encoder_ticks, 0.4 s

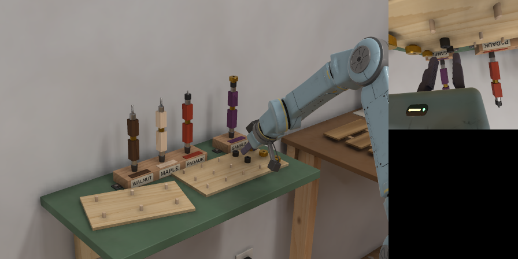R joints 40 45 27 94 -14 7 -17, 696 -214 931, 66 0 -75, 0 100 -1, 30. Torso joints 493. Base. Camera -317 831 1598, 70 -60 -39, -64 -77 1
2504,2557,2352,3120,1888,2127,1854,30,493,0,0,2048

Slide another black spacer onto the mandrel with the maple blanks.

2498,2582,2340,3125,1892,2090,1860,30,493,0,0,2048
